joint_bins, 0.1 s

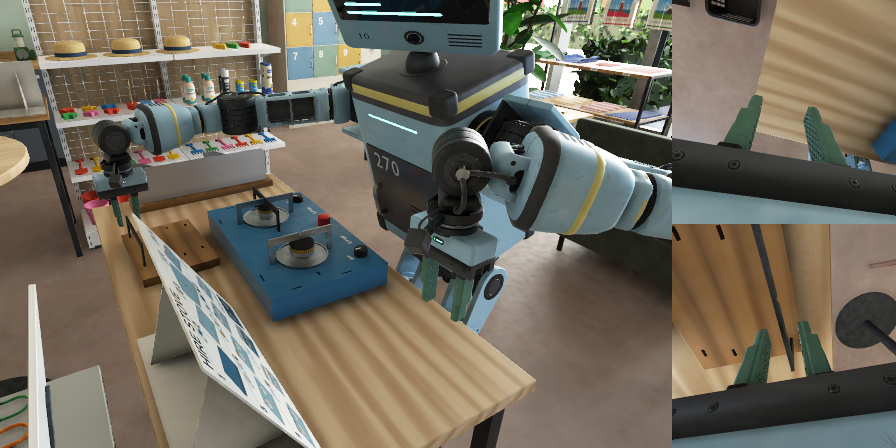R joints 103 26 -86 33 87 -88 -85, 656 -364 95, 1 0 -100, 100 4 1, 30. L joints 142 83 -110 125 101 -100 45, 340 403 216, 0 1 -100, 6 -100 -1, 46. Torso joints 476. Base. Camera 745 779 614, -46 -76 -46, -86 52 0

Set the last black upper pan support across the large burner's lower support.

126 127 128 125 127 130 127 70 128 128 128 128 128 128 128 106 128 128 128 128
